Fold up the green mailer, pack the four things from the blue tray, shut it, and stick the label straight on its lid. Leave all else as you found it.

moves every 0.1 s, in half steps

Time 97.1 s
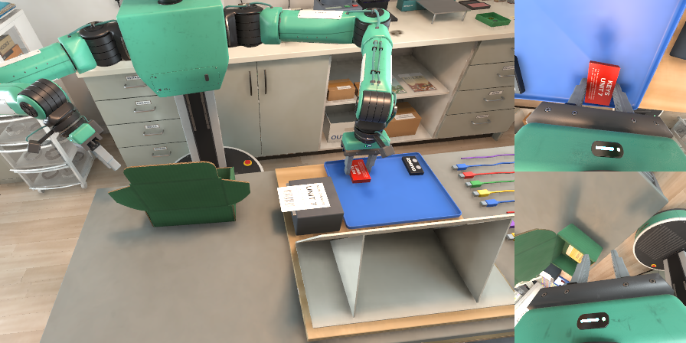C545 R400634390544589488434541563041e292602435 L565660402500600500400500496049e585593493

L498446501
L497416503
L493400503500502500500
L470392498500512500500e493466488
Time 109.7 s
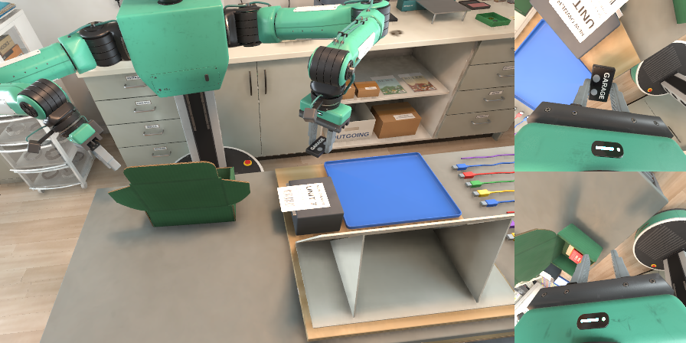C545 R400634390544589488434541563041e292602435 L535630397500600500425500566037e579582480

L338500481500548500500e444488409
L340498480498548501500e436486408
L343498480498546501500e429490409
L344498482501546502500e416492406
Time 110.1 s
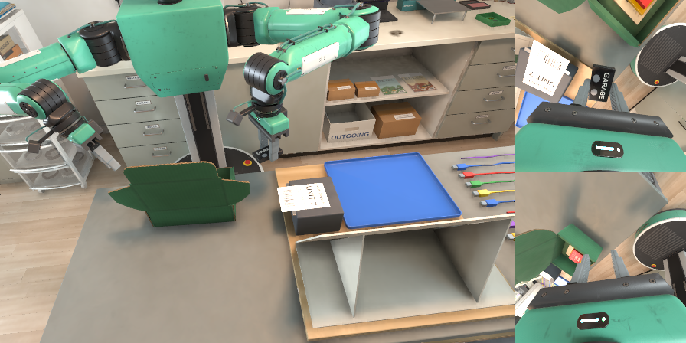C545 R400634390544589488434541563041e292602435 L502630393500600500452501588037e566579461

L343498480500546500500e407492408
L343498480498546501500e397494411
L347502482498544501500e393498419
L364518481498536501500e401510431
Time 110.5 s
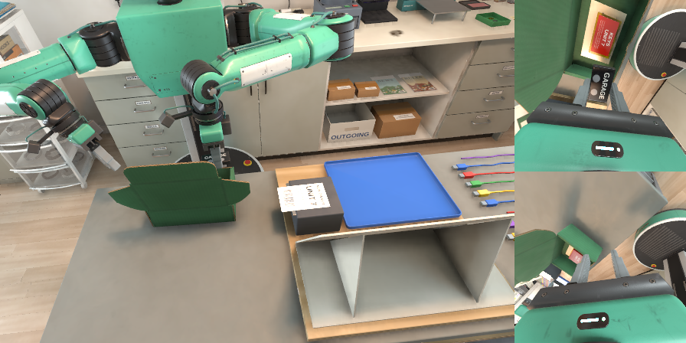C545 R400634390544589488434541563041e292602435 L466631388500600500486500599037e545577443

L388532480498526501500e409520442
L424544482498514501500e435526460
L454546488e456524474
L482528494e479520486
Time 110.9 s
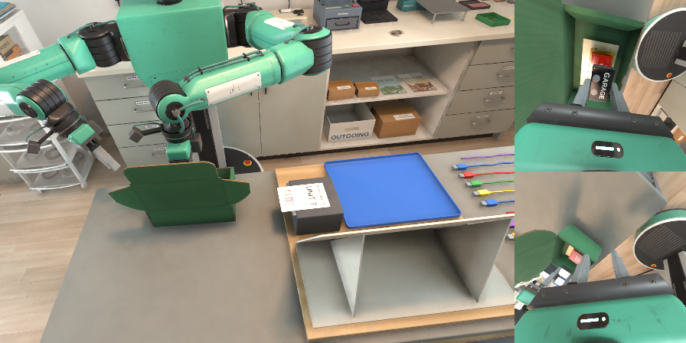C545 R400634390544589488434541563041e292602435 L451640384500600500495500600037e531581434

L496508498e493512495
Le496502498
hold
L503498503
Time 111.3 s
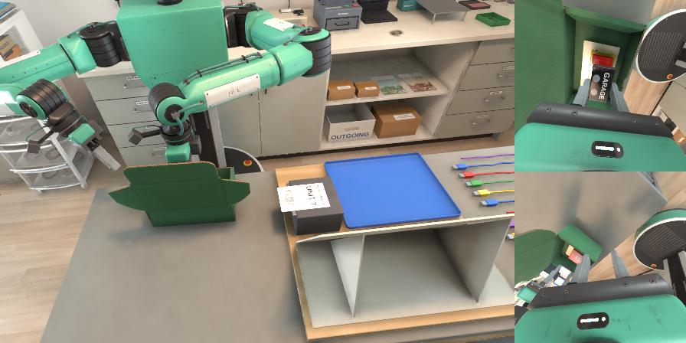C545 R400634390544589488434541563041e292602435 L451640384500600499495501600037e530582434

L503502503
L503520503
L501540502
L501552502
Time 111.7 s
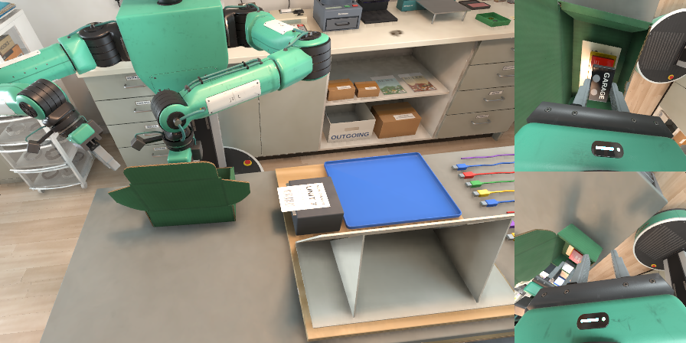C545 R400634390544589488434541563041e292602435 L451646384500600499495501600037e530584433

L501552502
L503544503500500500500
L503530503
L501522502
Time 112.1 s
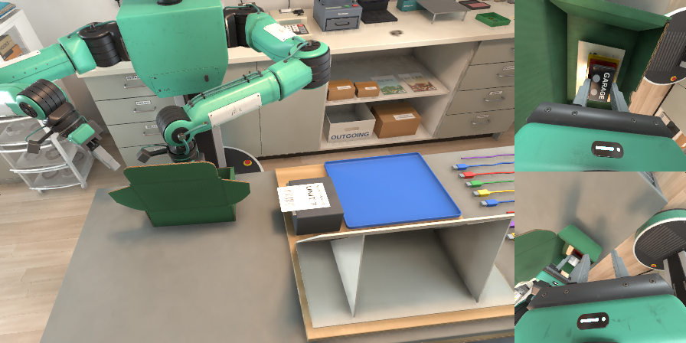C545 R400634390544589488434541563041e292602435 L451654384500600500495500600037e530590433

L501518502
L501512502
R501496502502502499500 L501504502500500500510
R502492496512514496500 L501502502500500500508
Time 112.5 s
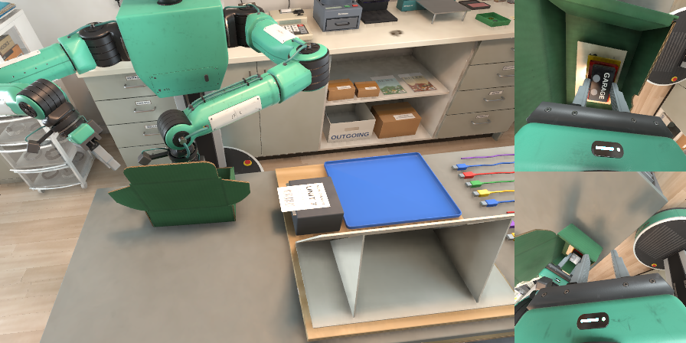C545 R400634390545589489435541564041e292602435 L451656384500600500495500600047e530591433

R502488490525528490500 Le496496498
R502482483541546484500
R502476477556558480500 L503496503
R504472473566570477500 L503476503
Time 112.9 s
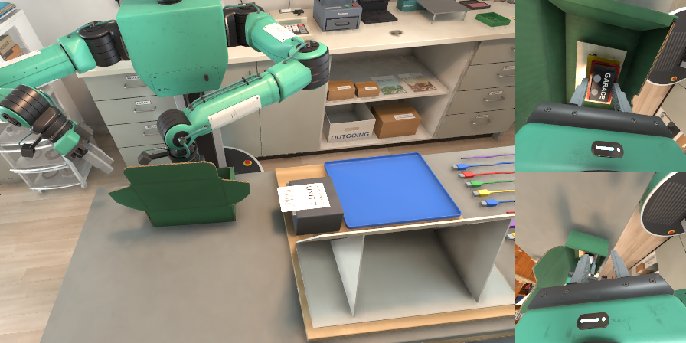C545 R400630386554584500467521592041e293602434 L451656384500600500495500600045e530590433

R505468471572578475500 L501448502
R505466471578580476500 L503420503
R505466471582578477500 L510404502498500504500
R509470470586574482500e507498492 L535404502496500511500e541460526
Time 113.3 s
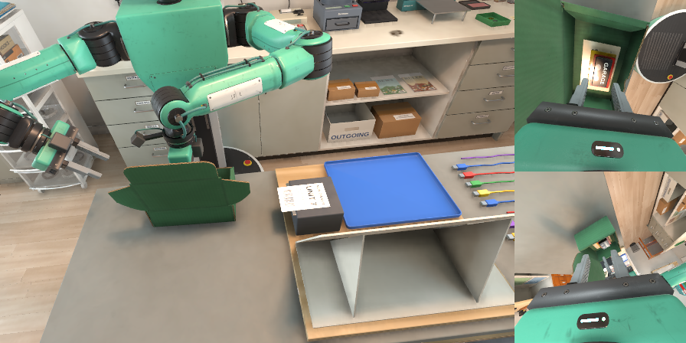C545 R400624379570570510521466592041e293603434 L452640384498600499495501600045e531584434

R510472468590572487500 L564410503494500518500
R515470467592568490500 L587418502492498525500
R515470467595564490500 L598428500490498529500
R516474466599560492500 L602436492490500532500
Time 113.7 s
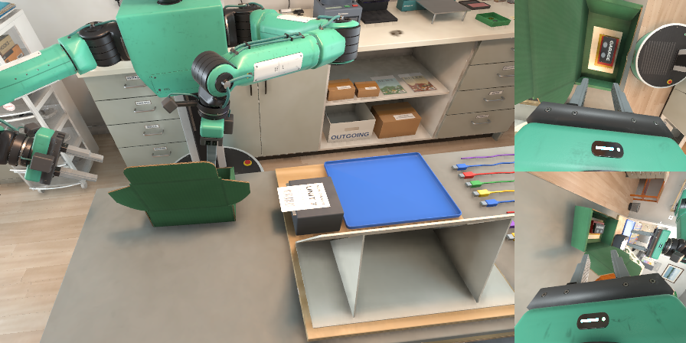C545 R403619373581557515547423543041e295603432 L467625384483598494494505600045e549581445

R516476466600556494500 L601444482491500533500e581520566
R516474466602552492500 L592462461492502535500e557528549
R515474465602552492500e514494486 L581478445496506534500e531536526
R515476465602552492500 L564490446498506530500e512534508
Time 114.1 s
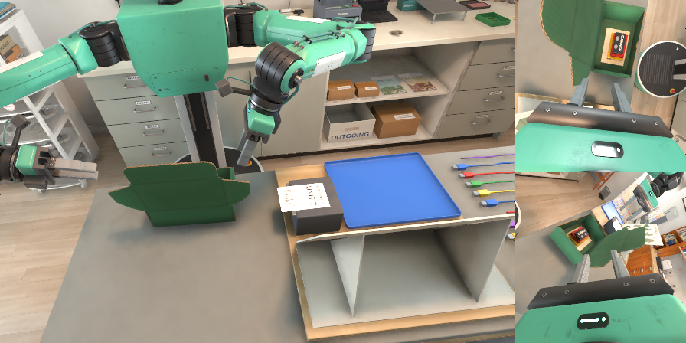C545 R406613365591537516540422453041e298602429 L488617375457590490494508599045e562586456

R518476465602552492500 L547494457499504521500
R523474468605546490500 L526496479499502511500
R530470468605540487500e519490482
R542474469600528481500
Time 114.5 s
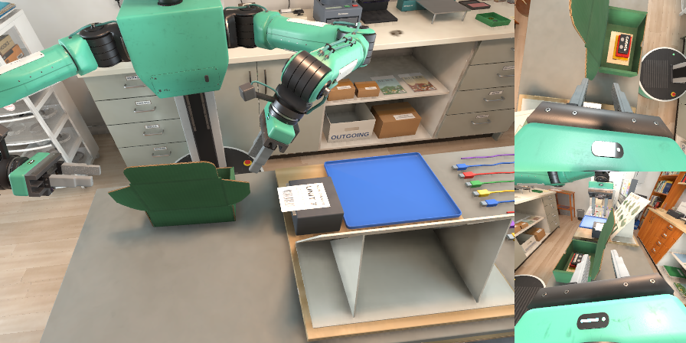C545 R412608357598519508512476404041e300601427 L492616370450586490495508600045e563589456

R550476473588518475500
R545482476571510476500
R535484482550506483500
R519490492528504490500
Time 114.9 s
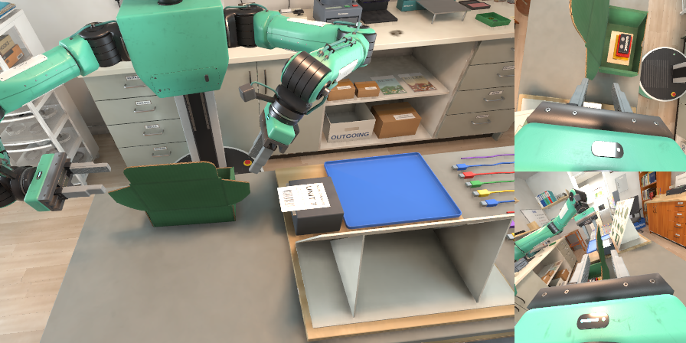C545 R420605352600501506505521402041e306604422 L492617370451586490495508600045e563589456

hold
R501496504
hold
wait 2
L501500502
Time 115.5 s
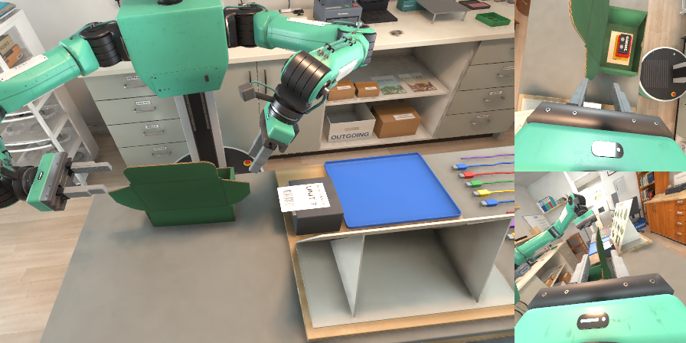C545 R420605352600500505505523403041e307604422 L492616370451586490495508600045e563589456

hold
hold
hold
R517498505499500498496
R533498509499500498491
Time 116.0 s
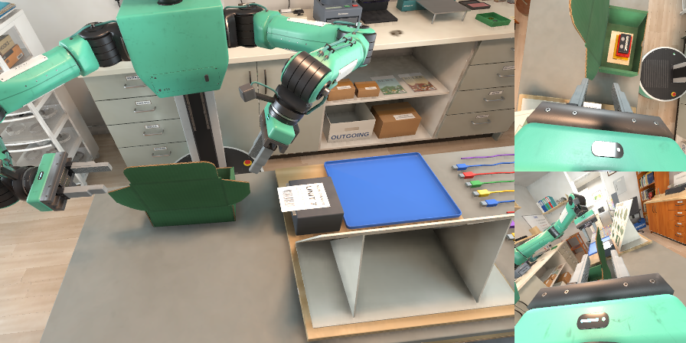C545 R421605352600500505505522403037e307605422 L492617370451586490495508600045e563589456

R544498510
R543498509498502501493 L503498503
R539498507
R533498506500500500475
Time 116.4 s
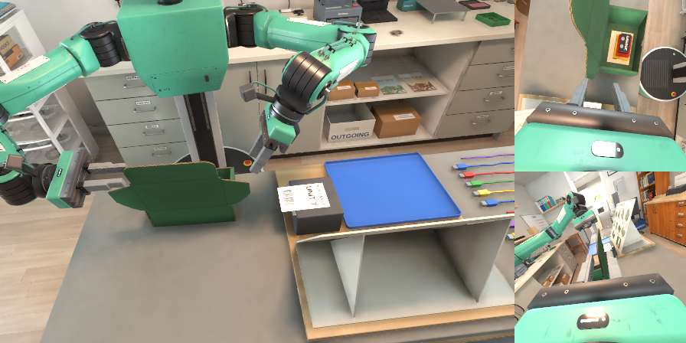C545 R430605354600500504504521402025e311605419 L493617370451586490495508600045e563589456

R521498504500500500500
hold
hold
R499498506497500500500
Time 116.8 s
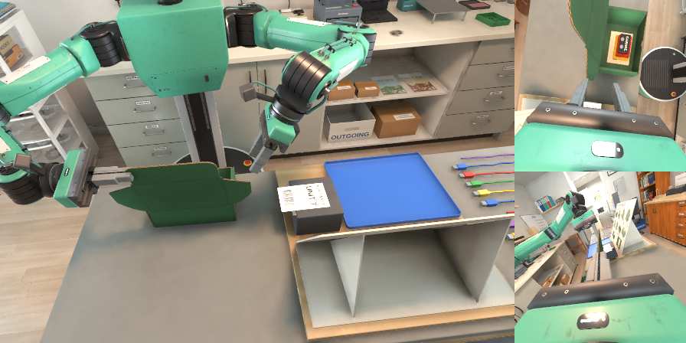C545 R433605354600500504504521402002e312605418 L493617370451586490495508600045e563589456

R499496518489500499500
R499494534480500498500
R500492544473500499500
R498494548470500498500 L498500501500500500497
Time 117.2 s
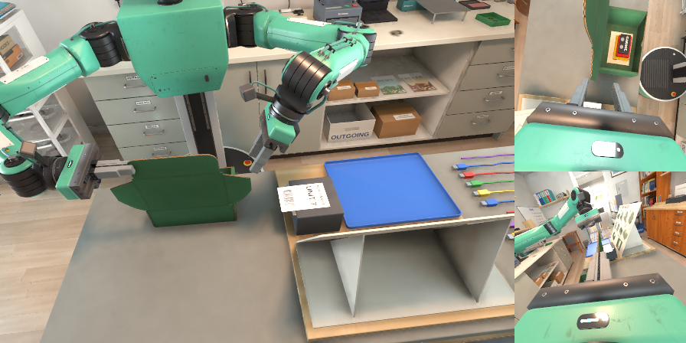C545 R432604359600500504504509400002e309606420 L493617370451586490495508600045e563589456

R498496545472500500500 L490514500
R497498541474498500500 L482530499500500500496
R499498527484498500500 L476540499
R500498513490498500500 L475542497498498501496
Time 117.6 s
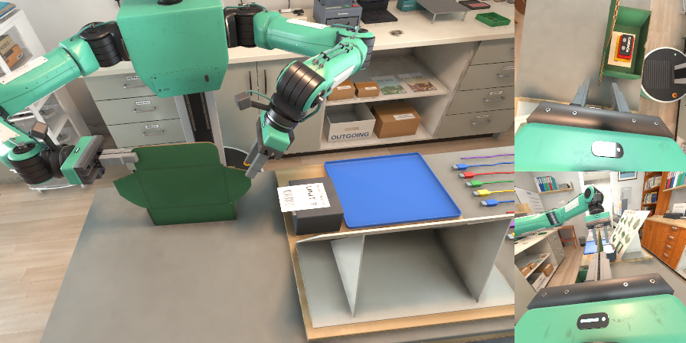C545 R432604366600500504504492400002e305608423 L490621370451586490495508600039e562592455

R500500510479500499500 L476538499
R499504518458500498500 L482530499500500500496
R498508530431500497500 L490516500
R499512534411500495500 L496504501500500500496
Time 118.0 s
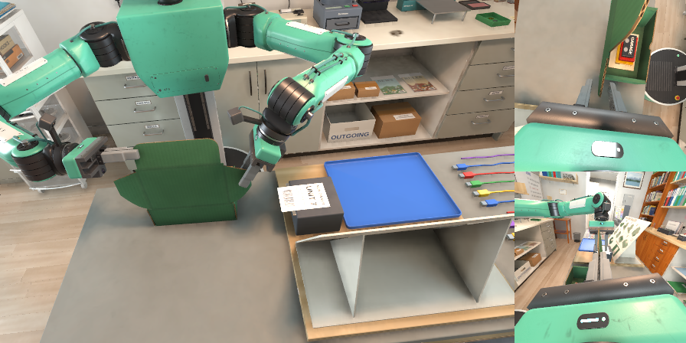C545 R432605370600500504504464407002e304611425 L486628369450586490495508600031e561595454

R498520532398500495500
R499526527394500496500 L501498502500500500496
R499532524391500496500e501550514
R499536518391502496500 L500498503500500500496
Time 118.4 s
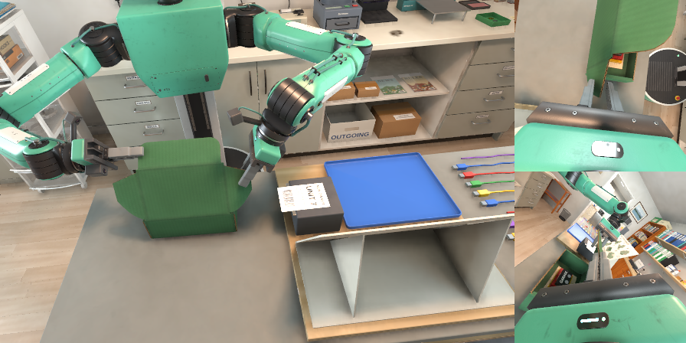C545 R432610376600500505502411455002e303622429 L486628369450586490494508599023e561595454

R500538510391502496500
R501538502391502496500 L500498503500500500496
R501538494390502494500
R501536489391502493500 L500498503500500500496
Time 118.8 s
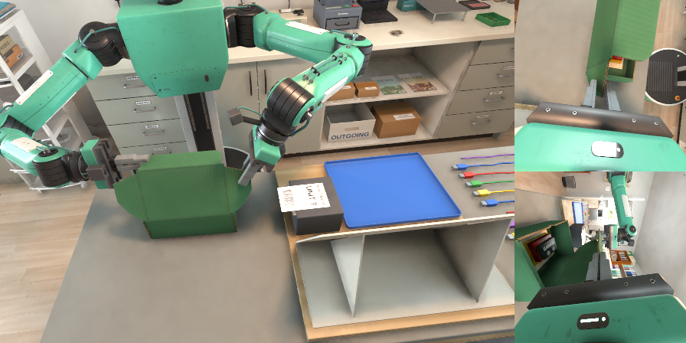C545 R432618376600500506498405530002e306634432 L486628369450586490494508599015e561595454

R502532480395504495500
R502526477403504494500 L500498503500500500497
R502518477419504496500
R502512483443502497500 L500498503500500500497
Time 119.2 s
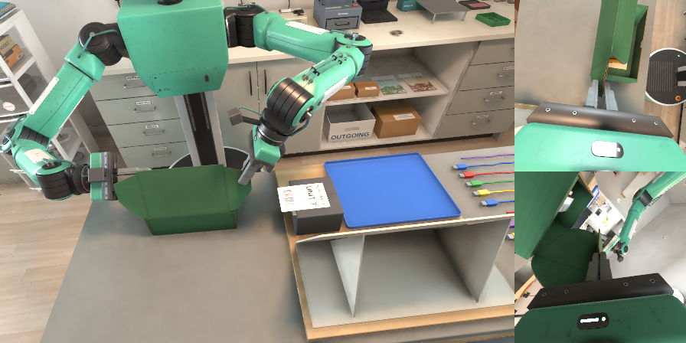C545 R432624372600500505496445583002e312645433 L486628369451586490494509599009e561595454

R502502496484502500500
R502496512524502501500
R501488520554502503500e476470499
R500482526572502503500
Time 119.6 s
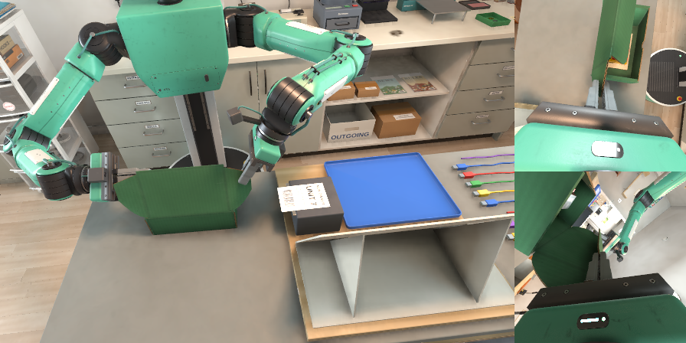C545 R432623373600500505496438579002e311644433 L486628369451586489494510599008e561595454

R499476524586500505500
R499470521592498506500
R500468516589498505500
R500470513579498506500
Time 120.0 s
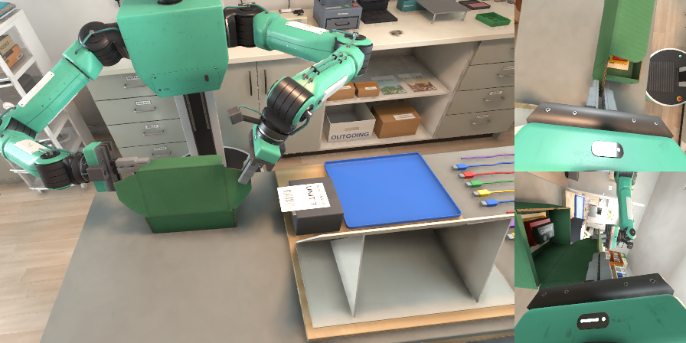C545 R432619376600499504498406535002e305634432 L486628369451586489494510599007e561595454

R500474510565498504500 L501502504503502500497
R499480506549498504523
R500488503527498501500 L500502503
hold
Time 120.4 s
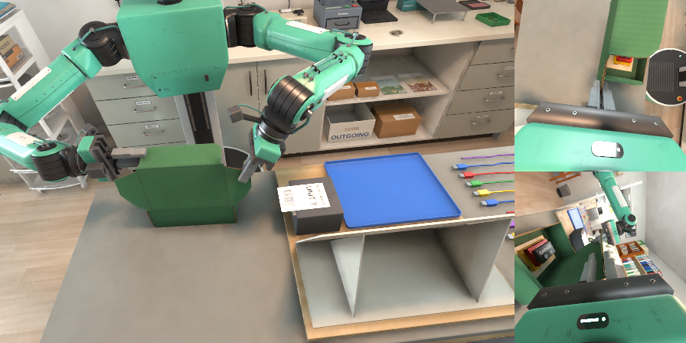C545 R431614377600500503500400492025e303628431 L486627369450586488494510599003e562595454

R501498502
R497498503500498500503
R477496500504498502500
R455494498504498502503
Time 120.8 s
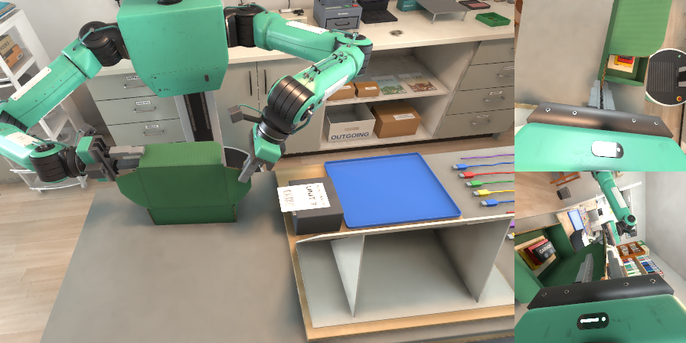C545 R430614377600500505501400490028e302628431 L486627369450586489494510599003e561595454

R442492495486488511500
R442492495464478519500
R459490494445468527500
R472492494436464529500
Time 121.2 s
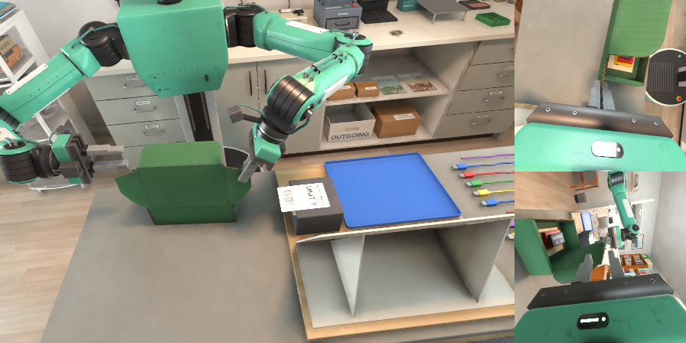C545 R419613376598514516512402512031e300622431 L486627369450586489494510599003e561595454

R482492494431464530500
R483494495431464530503
R483494495430464531500e530448463
R483494495430464531500
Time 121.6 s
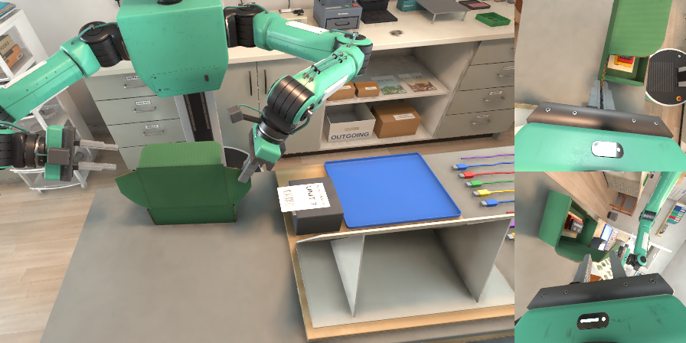C545 R415612374585545526522424561034e306613424 L486627369450586489494510599003e561595454

R483492495431464530500
R485492494431464530500
R485494494431464530500
R485496491431464530505
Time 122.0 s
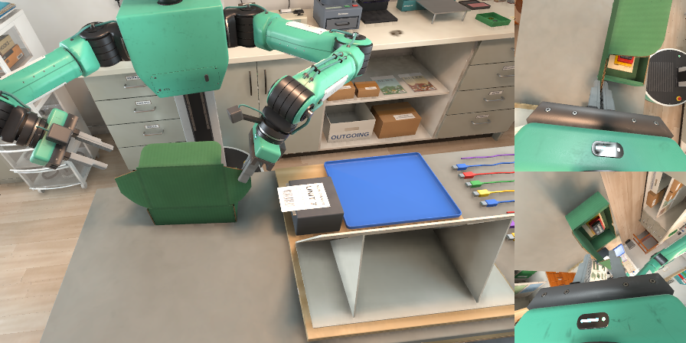C545 R411610373566573516513468594034e309604420 L486627369450586489494510599003e561595454

R487504484434464530500
R491514476440468528506
R499526467463480517500
R505532465
